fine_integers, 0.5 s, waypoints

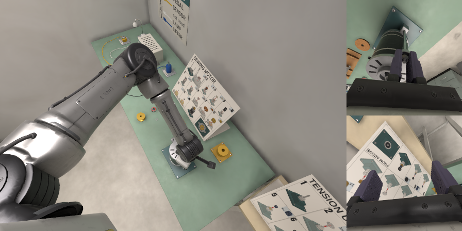R 326 -511 1108, 18 1 -98, -71 69 -13, 94. L 372 130 1000, 0 0 -100, -99 -17 0, 12. Base. Head 45 61. Camera 206 46 1731, 34 34 -87, 71 -71 0
32620,-51140,110816,-11737,27270,-978,9400,37160,12981,100023,-23985,20269,-9,1226,0,0,0,7867,10658

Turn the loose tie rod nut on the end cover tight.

32597,-51178,110834,-11738,27271,-980,9400,37160,12839,100023,-23968,20288,-5,2726,-3,-4,1,7860,10658
